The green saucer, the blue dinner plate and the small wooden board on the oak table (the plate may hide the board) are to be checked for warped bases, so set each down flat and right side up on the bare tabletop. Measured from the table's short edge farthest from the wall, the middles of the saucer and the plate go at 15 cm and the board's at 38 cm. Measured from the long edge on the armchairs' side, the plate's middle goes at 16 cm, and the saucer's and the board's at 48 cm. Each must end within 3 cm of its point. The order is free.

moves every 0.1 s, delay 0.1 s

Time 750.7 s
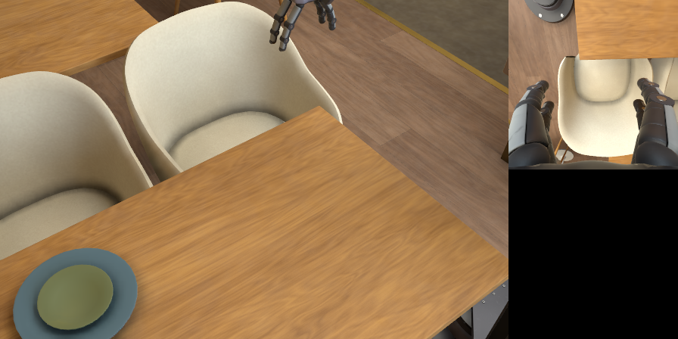C546 R527687540500600500419500442126t518426647i518574647m482574647r482426647e551625533

hold
Rt500498499i500503499m500503499r500497499
Rt500490495i500510495m500510495r500490495
Rt500481488i500520489m500520489r500480489
Rt500476483i500524485m500524485r500476485
Rt500483485i500519486m500519486r500481486
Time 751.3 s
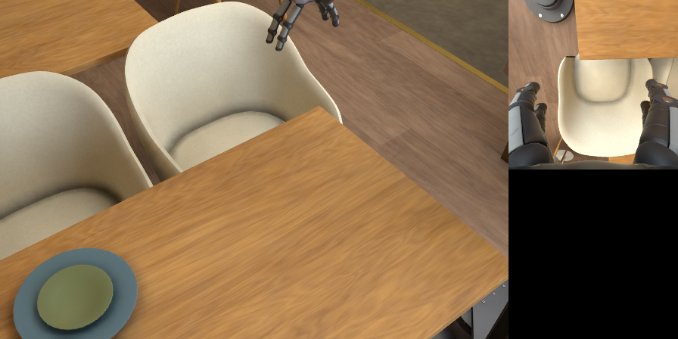C546 R527687540500600500419500442126t518407635i518592637m482592637r482408637e551625533

Rt500492492
Ri500504496m500504496r500496496
hold
Ri500499500m500499500r500501500
R498500497500499500500t500506505i500493504m500493504r500507504
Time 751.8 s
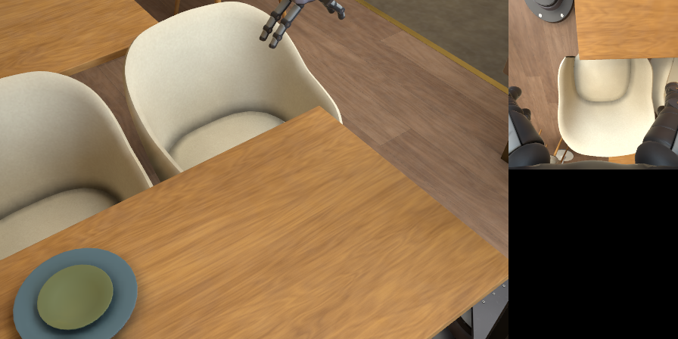C546 R527687540500600500419500442126t518399627i518602629m482602629r482398629e551625533

R495500492500498500500t500511510
R489500483501496501500t500503502i500496503m500496503r500504503
R483500474501493501500t500502501i500498501m500498501r500502501
R478500465501490501500t500503502i500498501m500498501r500502501
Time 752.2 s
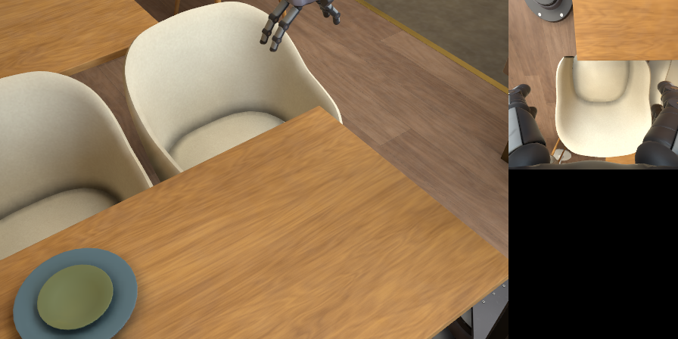C546 R524687535499600501421500438126t518406633i518595633m482595633r482405633e548625527

R473500458502488501500t500509506i500491505m500491505r500509505
R471500454502487502500t500501501i500498501m500498501r500502501
R469500452501487502500t500501501i500497502m500497502r500503502
R469500452501487502500t500505503i500491505m500491505r500509505
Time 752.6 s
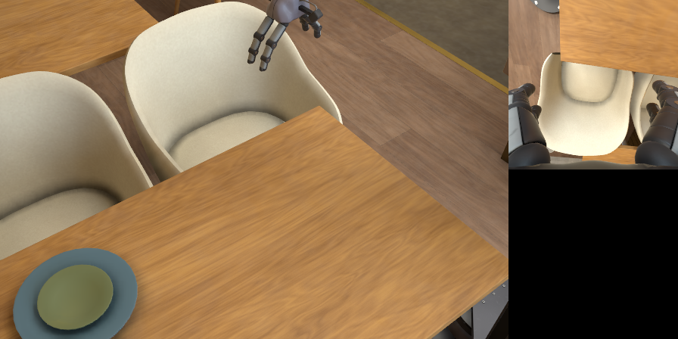C546 R514686520498600503431501427126t518411637i518589637m482589637r482411637e541625515

R469500452501487502500t500501501i500497502m500497502r500503502
R469500451501487502500t500498499i500503498m500503498r500497498
R470500452501487502500
R470500453501487503500i500504498m500504498r500496498
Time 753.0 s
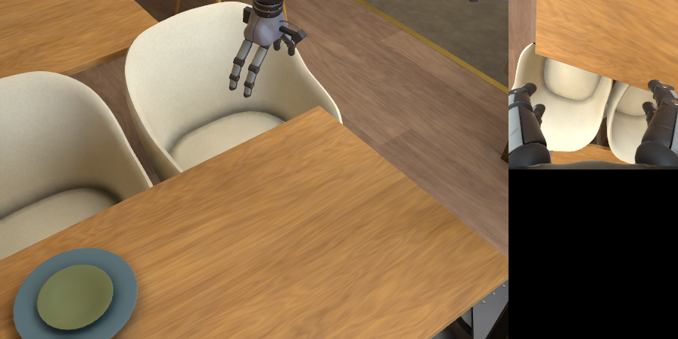C546 R500686497494600504448501414126t518411637i518588638m482588638r482412638e527625492

R470500454500487503500
R469499452500487502500
R470500453500487502500
R469500452501487503500
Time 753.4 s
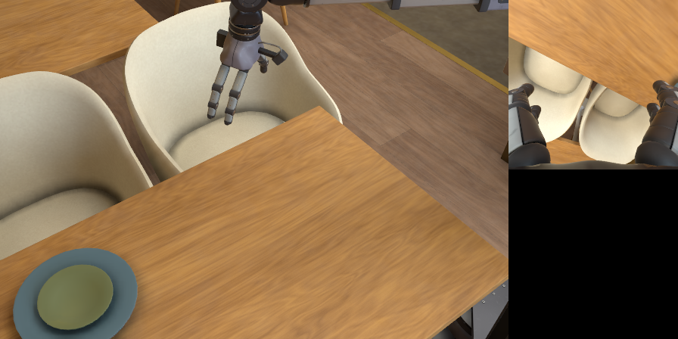C546 R487686477490599504465500406126t518410636i518590636m482590636r482410636e517625475

R470499453500487503500
R470499453500487502500
R469499452500487502500
R469500452500487503500
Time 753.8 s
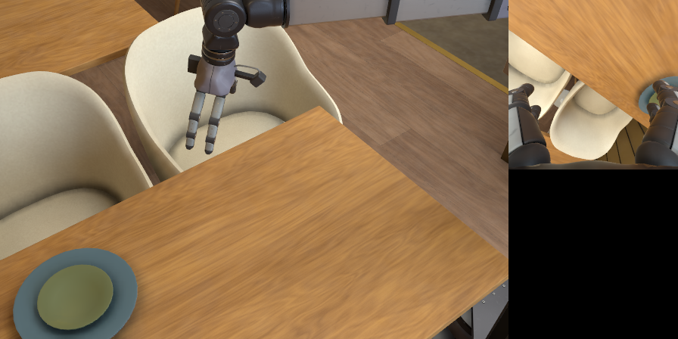C546 R475686457486599503484500401126t518410636i518590636m482590636r482410636e506625458

R469500452500487503500
R470499453500487503500
R470499453499487503500
R470499453499487502500
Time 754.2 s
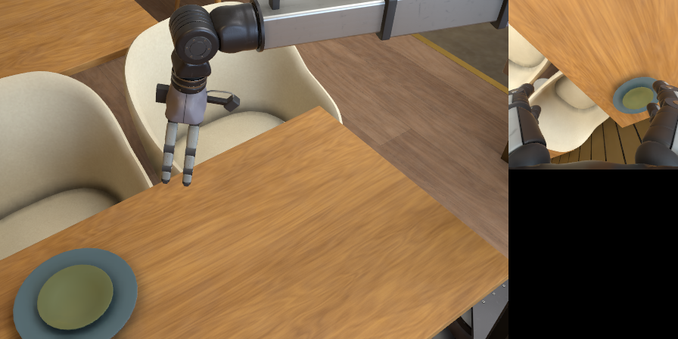C546 R462686437482598500503500400126t518410636i518590636m482590636r482410636e495625442

R470499453499487502500
R469499453499487503500
R470498453499487503500
R472499457499488502500
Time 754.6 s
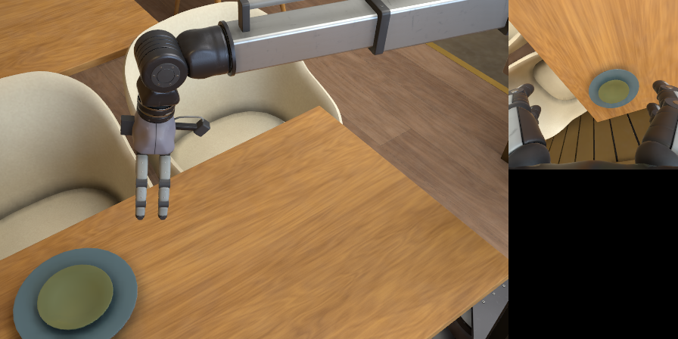C546 R449685417479598495522500402126t518410636i518590636m482590636r482410636e484625426

R475499462499489502500
R481499471500492502500
R488499480500495501500
R494499489499497501500
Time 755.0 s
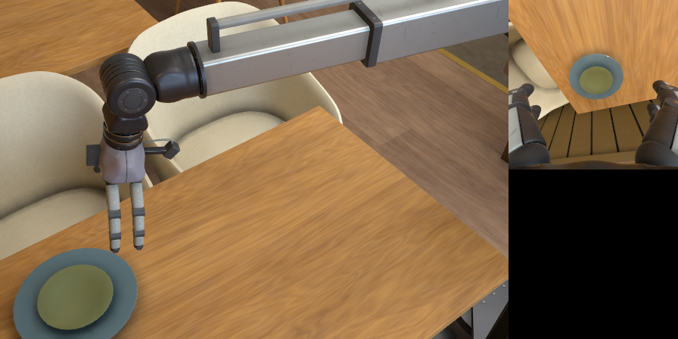C546 R440685402478597492535500406126t518410636i518590636m482590636r482410636e476625415

hold
R499499500500500500500
hold
R500500500
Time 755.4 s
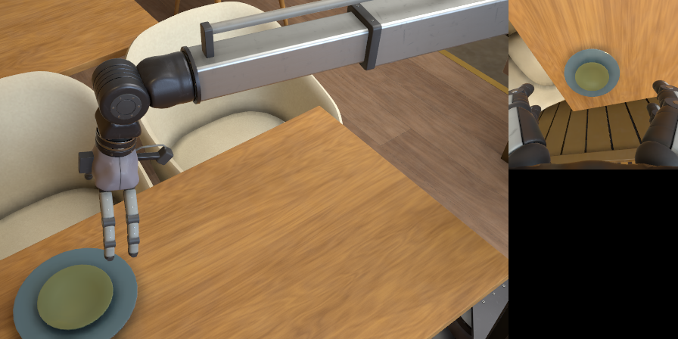C546 R439685400478597491537500407126t518410636i518590636m482590636r482410636e475625415

R501502500
R500507500e501507501
R500514500e500514501
R500520500e500519501
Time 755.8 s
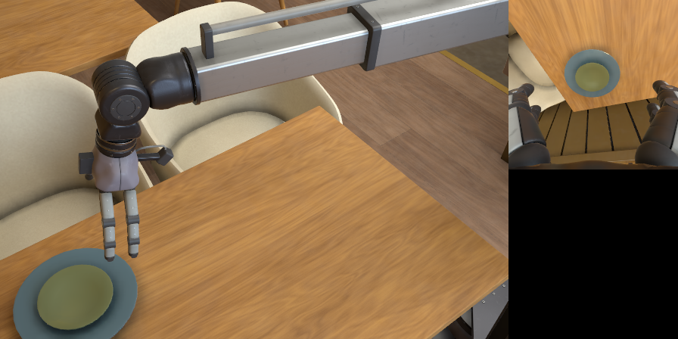C546 R439686400478597491536500407126t518410636i518590636m482590636r482410636e476628415

R500525500e499522500
R500530500e497523499
R500530500e497523499
R500528500e499523500
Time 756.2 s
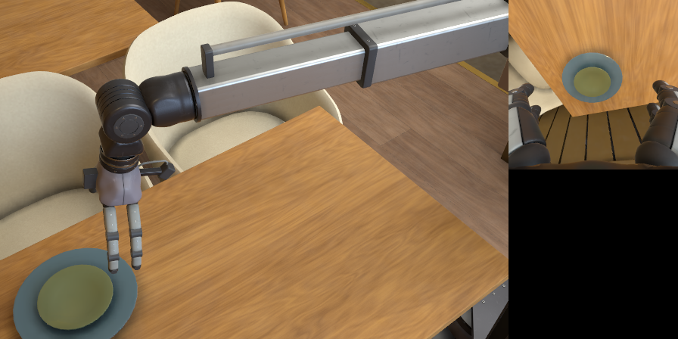C546 R439695400478597492536500407126t518410636i518590636m482590636r482410636e475635415

R500529500e500523500
R500528500e500522500
R500529500e500523500
R500529500e500523501
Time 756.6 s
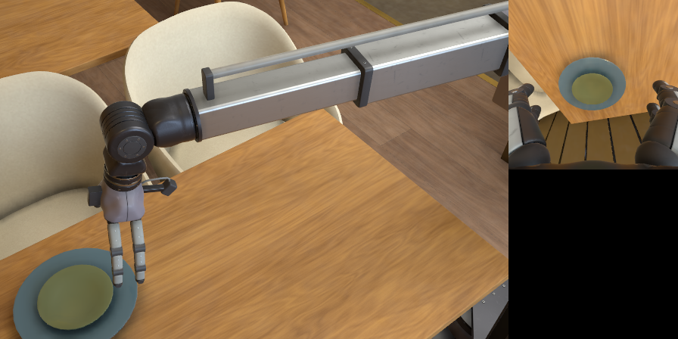C546 R439706400479597492536500407126t518410636i518590636m482590636r482410636e475647414

R500529500e500523501
R500528500e500522501
R500528500e500522500
R500527500e500523501
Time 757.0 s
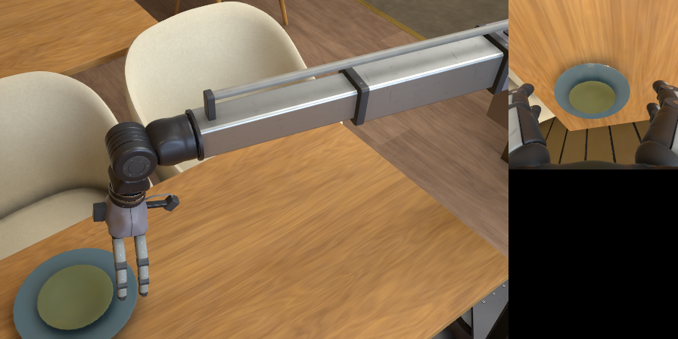C546 R439715400479597492536500407126t518410636i518590636m482590636r482410636e475655415

R500523500e502523501
R500515500e502516501
R500506500
hold
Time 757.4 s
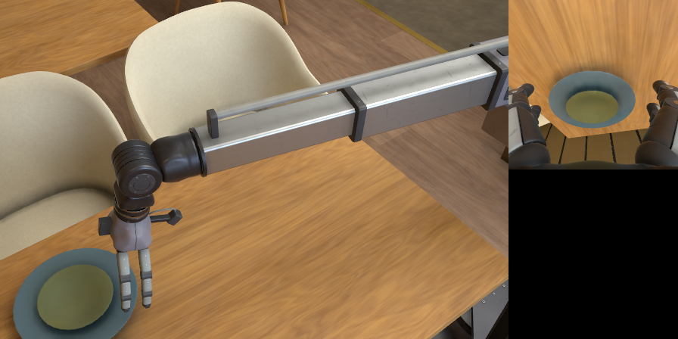C546 R439724400478597491536500407126t518410636i518590636m482590636r482410636e476664415

hold
hold
hold
R496501499
R491501497
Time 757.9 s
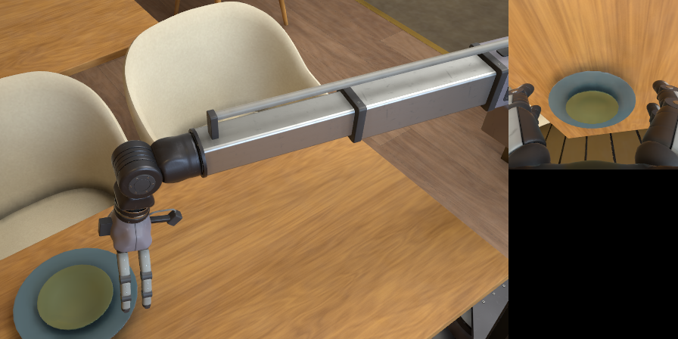C546 R439724400478597491536500407126t518410636i518590636m482590636r482410636e476664415

R483501495500500499500
R476501493501500498500
R469501490501500497500
R465501488501500496500
